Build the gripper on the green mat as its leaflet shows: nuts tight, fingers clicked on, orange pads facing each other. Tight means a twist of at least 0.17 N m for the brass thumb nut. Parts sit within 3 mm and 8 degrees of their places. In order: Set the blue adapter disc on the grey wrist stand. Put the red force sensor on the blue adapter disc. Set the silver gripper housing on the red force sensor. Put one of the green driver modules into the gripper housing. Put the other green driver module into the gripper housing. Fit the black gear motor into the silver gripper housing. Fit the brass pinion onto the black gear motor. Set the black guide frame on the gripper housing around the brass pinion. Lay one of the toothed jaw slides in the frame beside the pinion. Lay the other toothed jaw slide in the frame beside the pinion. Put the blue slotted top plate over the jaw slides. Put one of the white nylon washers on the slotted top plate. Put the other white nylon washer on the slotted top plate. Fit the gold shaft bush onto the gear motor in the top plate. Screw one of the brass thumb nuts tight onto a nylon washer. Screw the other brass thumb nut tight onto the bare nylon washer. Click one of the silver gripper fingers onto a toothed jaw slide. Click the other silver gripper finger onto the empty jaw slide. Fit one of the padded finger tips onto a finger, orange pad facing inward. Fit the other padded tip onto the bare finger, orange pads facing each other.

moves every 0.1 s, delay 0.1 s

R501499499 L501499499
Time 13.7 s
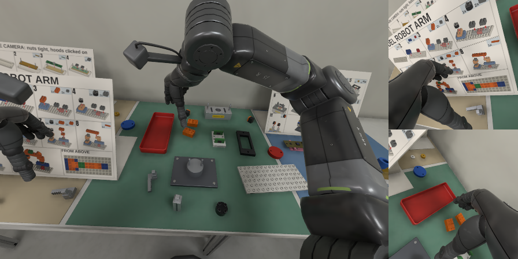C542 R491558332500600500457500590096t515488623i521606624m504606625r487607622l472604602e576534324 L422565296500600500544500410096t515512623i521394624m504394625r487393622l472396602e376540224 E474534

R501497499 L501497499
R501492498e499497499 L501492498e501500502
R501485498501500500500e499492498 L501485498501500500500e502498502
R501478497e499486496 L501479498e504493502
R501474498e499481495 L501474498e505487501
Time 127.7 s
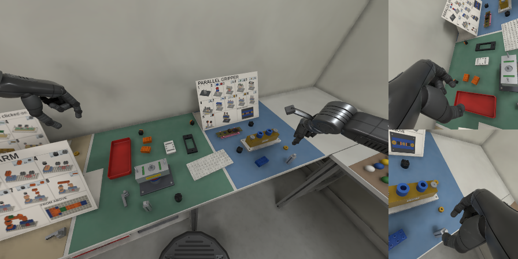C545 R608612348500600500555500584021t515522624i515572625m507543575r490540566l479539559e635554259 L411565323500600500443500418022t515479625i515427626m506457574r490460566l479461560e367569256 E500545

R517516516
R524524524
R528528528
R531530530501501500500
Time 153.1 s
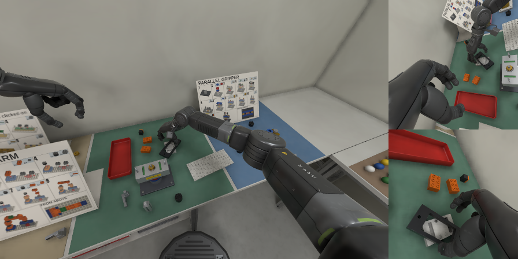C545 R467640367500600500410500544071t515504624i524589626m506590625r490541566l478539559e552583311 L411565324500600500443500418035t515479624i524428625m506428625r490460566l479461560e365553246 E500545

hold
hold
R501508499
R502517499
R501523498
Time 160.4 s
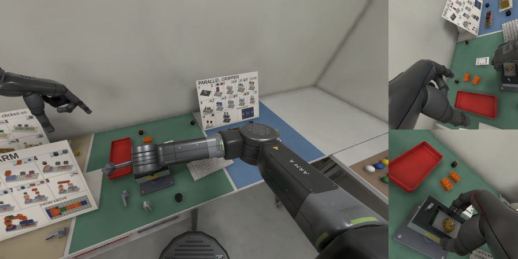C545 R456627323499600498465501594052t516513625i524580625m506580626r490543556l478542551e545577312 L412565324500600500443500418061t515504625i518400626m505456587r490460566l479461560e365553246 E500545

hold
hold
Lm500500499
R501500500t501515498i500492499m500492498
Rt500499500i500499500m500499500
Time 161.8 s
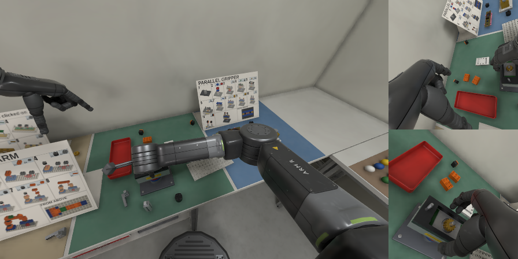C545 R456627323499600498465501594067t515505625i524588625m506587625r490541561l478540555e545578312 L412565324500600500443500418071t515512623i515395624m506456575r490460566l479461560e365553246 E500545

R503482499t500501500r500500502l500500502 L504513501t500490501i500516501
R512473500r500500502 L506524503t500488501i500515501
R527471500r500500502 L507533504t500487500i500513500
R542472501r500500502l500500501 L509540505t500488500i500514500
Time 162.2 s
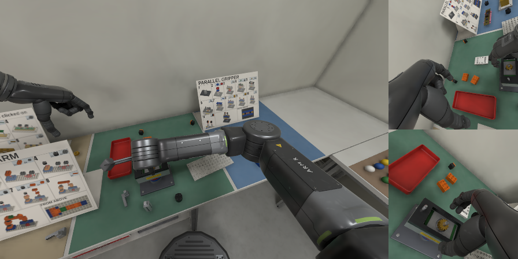C545 R459620323499600498465501594066t515506625i524588625m506587625r490541564l478540558e546575313 L413571325500600500443500418052t515501624i515411625m506456575r490460566l479461560e365554245 E500545

R552475500e546486504 L510545506t500488500i500513500
R556476500r500499501e550485501 L511547507t500487500i500512500
R557476500r500499501l501499501e552487497 L510549507t500489500i500512500
R556477500e552488493 L509548506t500490500i500510500
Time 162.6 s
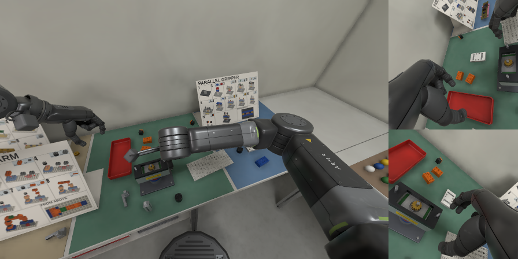C545 R479611323499600499465501594066t515506625i524588625m506587625r490541565l478540559e564570315 L416590328500600500443500418029t515486624i515427625m506457575r490460566l479461560e364555243 E500545

R556477500e553487489 L509546506t500491500i500505500
R556477500e554486485 L508541505t500490500i500503500
R557477500e555486480 L507535504t500499499i500504499
R557477500500500499500e555486476 L505524503t501493498i501511497m500500498r500500498l500500498
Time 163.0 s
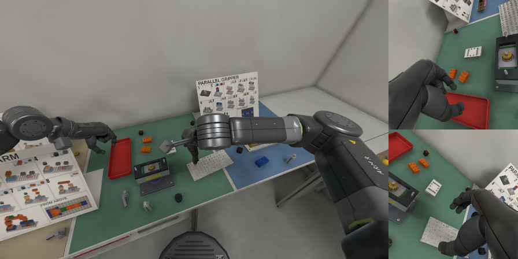C545 R500602323499600499465501594066t515506625i524588625m506587625r490540566l479539560e585566311 L419608330500600500443500418014t515474624i515434625m506457574r490460566l479461560e364558245 E500545

R557476500e553486471 Lt500497500i499500500m500500499r500500499l499500500
R557476500e554485465 L502502500t500494499i500503499l500500499
R556476500500500500500 Lt500488497i501508497m500500497r500499498l500499498
R556476500 Lt500502501i500497501m500500501r500500501l501500501
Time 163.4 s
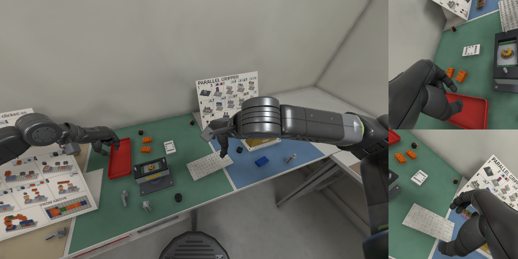C545 R522593324500600499465501594066t515506625i524588625m506587625r490540566l479539560e607560300 L419612331500600500443500418006t515470623i516440624m506457573r490460565l479461559e364559246 E500545

R556477500 Lt500497500i500502500m500500501r499500500l501500500
R556477500 L500499499t500506502i499491503r500500502l500500502
R556477500 Li499495501m500500501
R556477501
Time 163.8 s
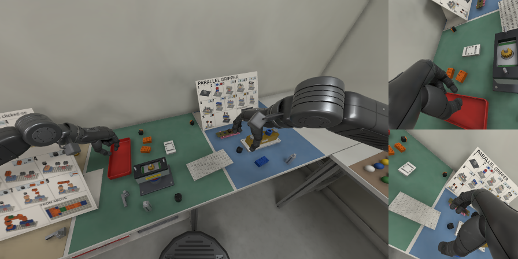C545 R544584324499600499465501594066t515506625i524588625m506587625r490540566l479539560e624556281 L419612331500600500443500418005t515468624i516439625m506457574r490460566l479461559e364559246 E500545

R556477501501500500500
R556477501
R557476500
R555477500
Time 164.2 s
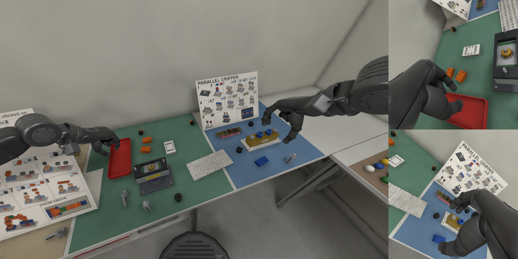C545 R566575325499600500465500594066t515506625i524588625m506587625r490540566l479539560e634554261 L419612331500600500443500418009t515471624i515436625m506457574r490460566l479461560e364559246 E500545

R553478501
R548480501
R540483501
R528488501
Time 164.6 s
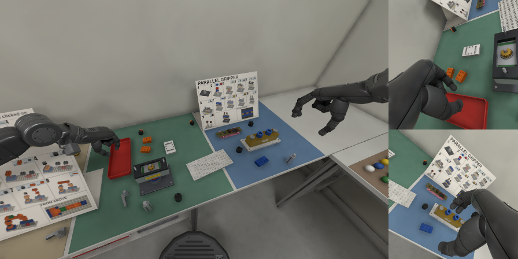C545 R586567325499600500465499594066t515506625i524588625m506587625r490540566l479539560e637552248 L419612331500600500443500418009t515471624i515436625m506457574r490460566l479461560e364559246 E500545

R514494501
hold
hold
R499500500
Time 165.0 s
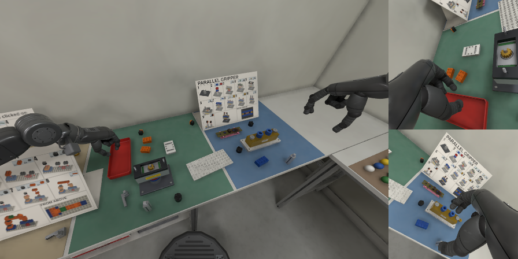C545 R591564325499600500465500594066t515506625i524588625m506587625r490540566l479539560e638552245 L419612331500600500443500418009t515471624i515436625m506457574r490460566l479461560e364559246 E500545

hold
hold
R500500501 L500500501
R499501501 L499500502
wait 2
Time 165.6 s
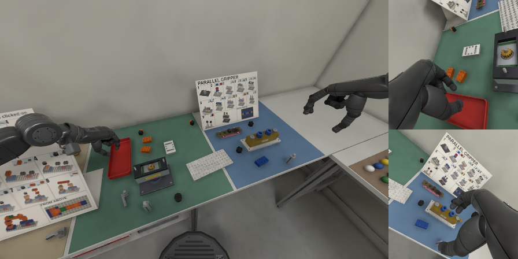C545 R591565325499600500465500594066t515506625i524588625m506587625r490540566l479539560e638552245 L419612331500600500443500418009t515471624i515436625m506457574r490460566l479461560e364559246 E500545

hold
B499500500
B492500500
B480501499
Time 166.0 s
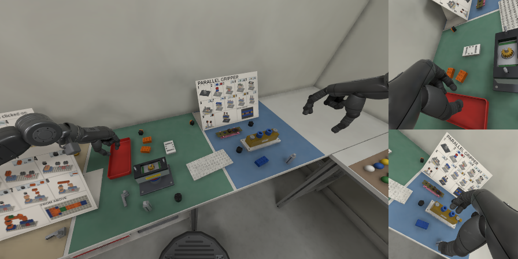C545 R591565325500600500465500594066t515506625i524588625m506587625r490540566l479539560e638552245 L419612331500600500443500418009t515471624i515436625m506457574r490460566l479461560e364559246 E500545

B466502498
B456503497
B450503497
B450503497
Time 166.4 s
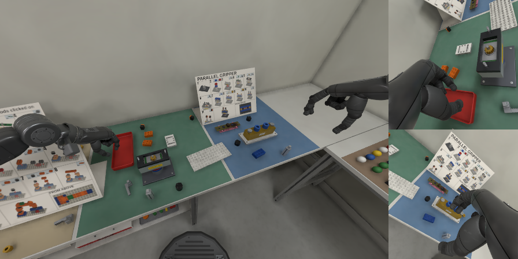C546 R591565324500600500465500594066t515506625i524588625m506587625r490540566l479539560e638552246 L419612330500600500443500418009t515471624i515436625m506457574r490460566l479461560e364559247 E500545

B455503498
B465502498
B479501499
hold
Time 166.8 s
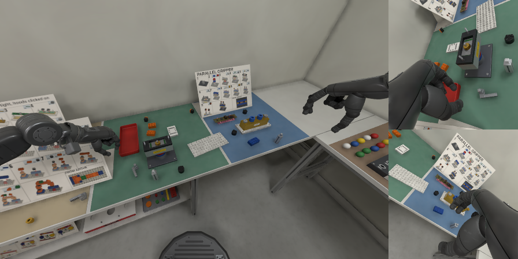C545 R591564326500600501465499594066t515506625i524588625m506587625r490540566l479539560e638552249 L419612333500600501443501418009t515471624i515436625m506457574r490460566l479461560e364560250 E500545

hold
hold
hold
hold
